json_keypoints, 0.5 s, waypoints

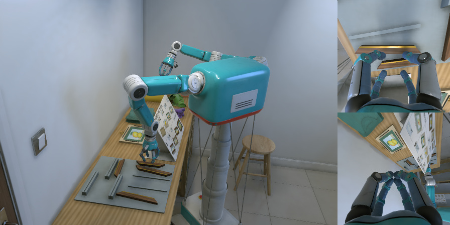R 490 144 398, -13 57 -81, -81 41 41, 5, tips 0 -9 124, 9 0 123, 0 9 123, -9 0 123. L 65 477 94, -1 0 -100, 10 100 0, 52, tips 0 34 123, 32 0 123, 0 -32 123, -32 0 123. Base. Camera -1107 1143 1079, 74 -49 -46, -54 -84 4
{"right": {"points": [505.9, 75.7, 495.1, 500.7, 138.8, 392.4, 480.1, 149.1, 402.9], "thumb": [0.0, -9.5, 123.6], "index": [9.0, 0.0, 123.0], "middle": [0.0, 9.3, 123.2], "ring": [-9.0, 0.0, 123.0]}, "left": {"points": [66.1, 477.0, 214.4, 68.3, 513.0, 94.5, 61.2, 441.3, 94.4], "thumb": [0.0, 33.7, 122.7], "index": [31.7, 0.0, 122.8], "middle": [0.0, -31.7, 122.8], "ring": [-31.7, 0.0, 122.6]}, "base": [0.0, 0.0, 0.000]}

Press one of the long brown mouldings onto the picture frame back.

{"right": {"points": [506.1, 75.8, 495.1, 500.5, 139.1, 392.6, 480.9, 148.9, 402.5], "thumb": [0.0, -9.1, 123.0], "index": [9.2, 0.0, 123.1], "middle": [0.0, 8.7, 122.9], "ring": [-9.2, 0.0, 123.1]}, "left": {"points": [50.8, 470.1, 208.0, 54.6, 509.7, 88.4, 46.3, 433.1, 87.6], "thumb": [0.0, 35.6, 123.1], "index": [35.0, 0.0, 123.5], "middle": [0.0, -34.9, 123.4], "ring": [-35.9, 0.0, 123.4]}, "base": [-0.1, 0.0, 0.000]}
